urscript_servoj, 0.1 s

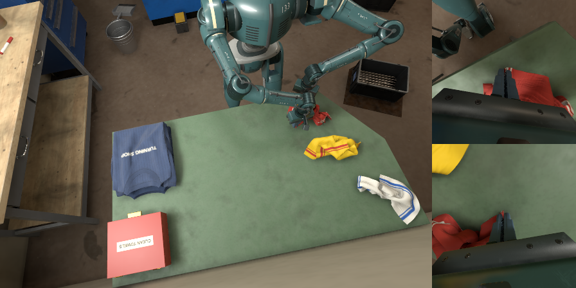R joints 74 -8 -104 67 79 -73 -105, 415 115 814, 0 1 -100, 8 -100 -1, 3. L joints 76 52 -116 131 57 -69 48, 277 188 814, 0 0 -100, 64 77 0, 3. Torso joints 424. Base. Camera 872 -294 1843, -39 -1 -92, 18 98 -8
servoj([1.2858, -0.1461, -1.8065, 1.1736, 1.3733, -1.2805, -1.8379]) # right
rq_move(248) # right
servoj([1.3210, 0.9125, -2.0300, 2.2843, 0.9905, -1.2043, 0.8292]) # left
rq_move(249) # left
set_torso([0.424])
set_base([0.000, 0.000, 0.0000])

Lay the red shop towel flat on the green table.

servoj([1.3113, -0.1394, -1.8095, 1.1943, 1.3935, -1.2851, -1.6812]) # right
rq_move(241) # right
servoj([1.3361, 0.9254, -2.0153, 2.3091, 1.0109, -1.2247, 0.8532]) # left
rq_move(243) # left
set_base([0.000, 0.000, -0.0002])
